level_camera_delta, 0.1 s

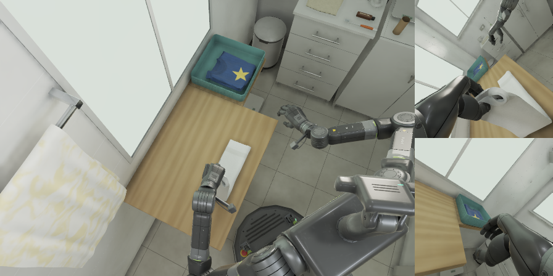R 291 1256 622, -25 88 40, -46 -47 75, 32, tips 15 23 124, 21 70 125, 4 70 125, -13 70 122, -27 73 109. L -19 1185 335, -11 96 27, -43 20 -88, 3, tips 15 -39 124, 21 -56 125, 4 -56 124, -13 -52 122, -28 -54 109. Base. Camera 1405, -4 92 39, 100 4 0

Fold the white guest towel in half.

R500500500500500500499t500500500i500500500m500500500r500500500l500499500 L512506525491500504497t504469484i499515494m500506497r500501500l500501500 B500500500
